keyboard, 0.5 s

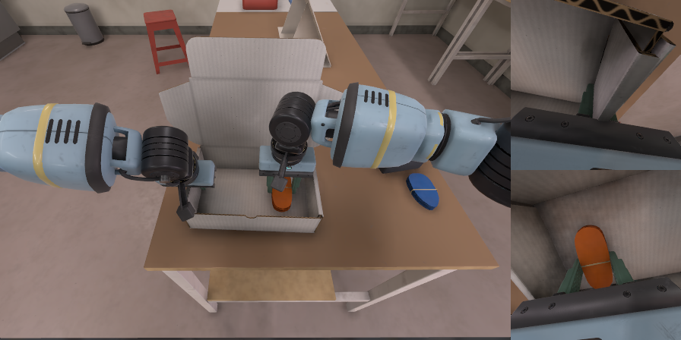R 64 462 312, 0 100 0, -100 0 5, 46. L -139 465 322, 2 93 36, -100 1 4, 9. Base. Head 0 52. Camera 485, 0 78 62, 100 0 0

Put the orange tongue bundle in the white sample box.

R> f2 z24 L> x1
